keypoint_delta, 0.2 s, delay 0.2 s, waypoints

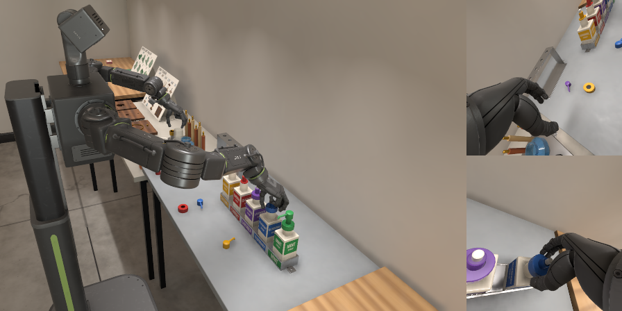R 153 670 955, -1 100 0, 99 1 -10, 43, tips 12 11 105, 20 67 105, 6 67 105, -8 33 51, -18 33 46. L -239 626 1510, 0 100 0, -100 0 3, 45, tips 12 -11 104, 20 -68 105, 5 -68 106, -8 -34 55, -18 -33 50. Base. Camera 829, 2 45 89, 100 -4 0

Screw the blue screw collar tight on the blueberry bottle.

R500500500514501447488501551t500498500i500501500m500501500r500500503l500500502 L499500499497500500506499501t500500500i500501500m500500500r500500500l500500500 B500500500
